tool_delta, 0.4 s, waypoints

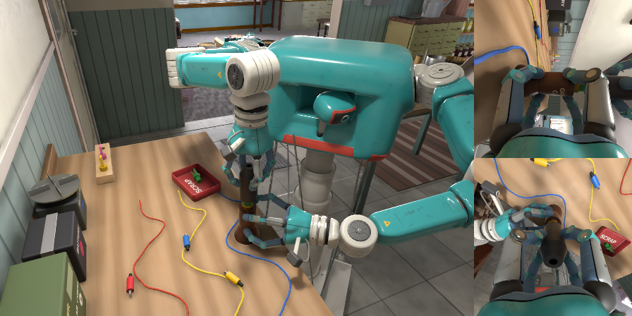R 26 367 505, 0 100 -1, -31 1 95, 29, tips 0 -21 122, 22 0 122, 0 22 122, -21 0 122. L 33 467 500, -95 7 31, -27 -69 -67, 44, tips 0 29 122, 28 0 123, 0 -28 123, -32 0 122. Base. Camera 521, 0 53 85, 100 -1 0

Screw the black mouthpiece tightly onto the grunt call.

R500499511501500491485t500531478i457500463m500458464r542500464 L502499500500500500485t501470484i456492468m508546462r541490475
